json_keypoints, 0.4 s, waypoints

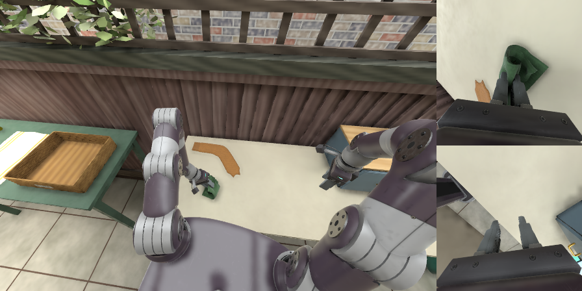R 399 -313 1103, 0 0 -100, 94 -35 0, 38. L 372 164 855, 12 -54 -83, -19 81 -56, 12. Base. Camera 17 21 1668, 61 17 -77, 27 -96 0
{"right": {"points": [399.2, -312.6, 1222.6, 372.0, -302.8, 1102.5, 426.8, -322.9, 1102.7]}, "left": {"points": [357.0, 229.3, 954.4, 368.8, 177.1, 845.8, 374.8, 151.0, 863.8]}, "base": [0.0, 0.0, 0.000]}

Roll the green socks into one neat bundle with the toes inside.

{"right": {"points": [399.6, -312.7, 1222.6, 372.1, -302.7, 1102.6, 426.8, -322.9, 1102.6]}, "left": {"points": [342.1, 240.3, 944.4, 359.2, 198.9, 829.9, 376.4, 158.1, 859.6]}, "base": [0.1, -0.2, 0.000]}
